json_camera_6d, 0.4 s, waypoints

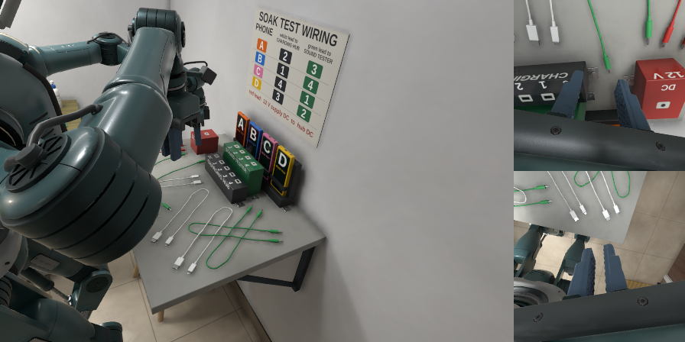R -162 -38 550, -10 79 60, 83 40 -39, 13. L -208 -115 1018, -5 81 58, -22 -58 79, 40. Base. Camera 606, 14 -82 -55
{"right": {"position": [-0.162, -0.038, 0.550], "rotation": [0.550, -0.459, 0.698, 0.830, 0.397, -0.393], "gripper": 0.013}, "left": {"position": [-0.208, -0.115, 1.018], "rotation": [-0.974, 0.092, -0.208, -0.223, -0.578, 0.785], "gripper": 0.040}, "base": [0.000, 0.000, 0.000]}

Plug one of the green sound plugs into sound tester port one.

{"right": {"position": [-0.163, -0.037, 0.550], "rotation": [0.552, -0.457, 0.697, 0.828, 0.397, -0.395], "gripper": 0.013}, "left": {"position": [-0.233, -0.077, 1.034], "rotation": [-0.738, 0.647, -0.193, -0.609, -0.514, 0.604], "gripper": 0.040}, "base": [0.000, 0.000, 0.000]}
